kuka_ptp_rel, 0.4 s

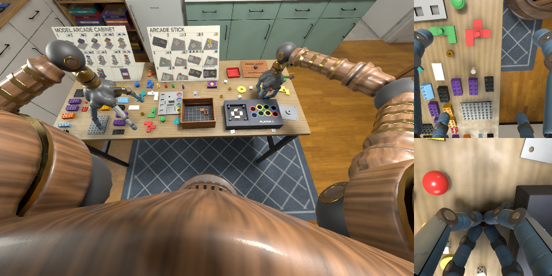R joints 46 82 -103 87 83 -77 -100, 729 -288 825, 0 0 -100, -79 61 0, 11, tips 0 -15 178, 16 0 178, 0 16 178, -15 0 178. L joints 95 80 -89 135 83 -98 90, 416 454 969, 0 0 -100, -64 -77 0, 195, tips 0 110 179, 110 0 179, 0 -110 179, -110 0 179. Torso joints 298. Base. Camera 77 5 1522, 41 4 -91, 11 -99 0

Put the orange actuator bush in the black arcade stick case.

R: PTP_REL {A1 0.13, A2 0.34, A3 0.36, A4 0.39, A5 0.25, A6 -0.41, A7 0.14}
R: GRIP(0.0)
R: SET_thumb({thumb_x 0.0, thumb_y -1.3, thumb_z 0.6})
R: SET_index({index_x 1.4, index_y 0.0, index_z 0.8})
R: SET_middle({middle_x 0.0, middle_y 0.9, middle_z 0.5})
R: SET_ring({ring_x -1.2, ring_y -0.2, ring_z 1.5})
